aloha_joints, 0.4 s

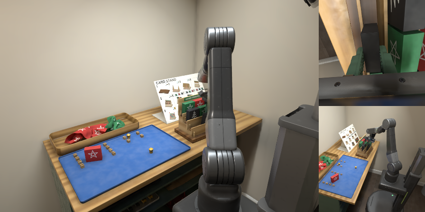R joints 41 36 79 7 58 -130, 440 -392 131, 15 -1 -99, 98 -8 15, 26. Torso joints 403. Base. Camera -268 495 618, 75 -56 -36, -60 -80 -2
[0.722, 0.637, 1.377, 0.115, 1.007, -2.272, 0.24, 0.403, 0.000, 0.000, 0.000]

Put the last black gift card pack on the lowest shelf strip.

[0.723, 0.638, 1.377, 0.116, 1.008, -2.273, 0.38, 0.403, 0.000, 0.000, 0.000]
